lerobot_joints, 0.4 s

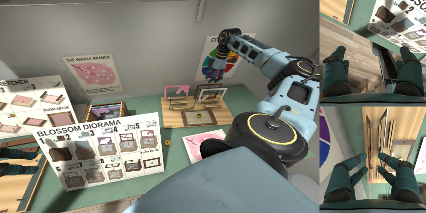R joints 79 92 -77 76 -90 92 16, 376 -619 986, -1 1 -100, -85 53 1, 23, tips 19 -20 131, 19 19 131, -19 19 131, -19 -20 131. L joints 102 64 -72 128 -67 109 -21, 338 216 1125, 0 0 -100, 0 -100 0, 112, tips 19 66 131, 19 -66 131, -19 -66 131, -19 66 131. Torso joints 707. Base. Head -36 51. Camera 114 -47 1402, 51 -38 -78, -59 -80 0
{"right_j1.pos": 79.0, "right_j2.pos": 91.6, "right_j3.pos": -77.3, "right_j4.pos": 75.6, "right_j5.pos": -89.5, "right_j6.pos": 92.2, "right_j7.pos": 16.1, "right_grip.pos": 21, "right_thumb_x.pos": 18.6, "right_thumb_y.pos": -19.9, "right_thumb_z.pos": 130.7, "right_index_x.pos": 18.6, "right_index_y.pos": 19.3, "right_index_z.pos": 130.9, "right_middle_x.pos": -18.6, "right_middle_y.pos": 19.1, "right_middle_z.pos": 130.8, "right_ring_x.pos": -18.6, "right_ring_y.pos": -19.6, "right_ring_z.pos": 131.2, "left_j1.pos": 102.4, "left_j2.pos": 64.3, "left_j3.pos": -71.7, "left_j4.pos": 127.9, "left_j5.pos": -66.6, "left_j6.pos": 109.2, "left_j7.pos": -21.4, "left_grip.pos": 100, "left_thumb_x.pos": 18.6, "left_thumb_y.pos": 66.1, "left_thumb_z.pos": 131.0, "left_index_x.pos": 18.6, "left_index_y.pos": -66.1, "left_index_z.pos": 131.0, "left_middle_x.pos": -18.6, "left_middle_y.pos": -66.1, "left_middle_z.pos": 131.0, "left_ring_x.pos": -18.6, "left_ring_y.pos": 66.1, "left_ring_z.pos": 131.0, "t1.pos": 707.4, "forward.pos": 0.0, "left.pos": 0.0, "turn_left.pos": 0.0, "pan.pos": -36.4, "tilt.pos": 50.7}

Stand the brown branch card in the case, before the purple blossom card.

{"right_j1.pos": 76.0, "right_j2.pos": 90.6, "right_j3.pos": -78.7, "right_j4.pos": 66.5, "right_j5.pos": -88.8, "right_j6.pos": 87.6, "right_j7.pos": 8.4, "right_grip.pos": 21, "right_thumb_x.pos": 18.6, "right_thumb_y.pos": -20.0, "right_thumb_z.pos": 130.7, "right_index_x.pos": 18.6, "right_index_y.pos": 19.4, "right_index_z.pos": 130.8, "right_middle_x.pos": -18.6, "right_middle_y.pos": 19.2, "right_middle_z.pos": 130.8, "right_ring_x.pos": -18.6, "right_ring_y.pos": -19.2, "right_ring_z.pos": 131.1, "left_j1.pos": 102.4, "left_j2.pos": 64.3, "left_j3.pos": -71.8, "left_j4.pos": 127.9, "left_j5.pos": -66.6, "left_j6.pos": 109.2, "left_j7.pos": -21.5, "left_grip.pos": 100, "left_thumb_x.pos": 18.6, "left_thumb_y.pos": 66.1, "left_thumb_z.pos": 131.0, "left_index_x.pos": 18.6, "left_index_y.pos": -66.1, "left_index_z.pos": 131.0, "left_middle_x.pos": -18.6, "left_middle_y.pos": -66.1, "left_middle_z.pos": 131.0, "left_ring_x.pos": -18.6, "left_ring_y.pos": 66.2, "left_ring_z.pos": 131.0, "t1.pos": 707.4, "forward.pos": 0.0, "left.pos": -0.1, "turn_left.pos": 0.0, "pan.pos": -36.4, "tilt.pos": 50.7}
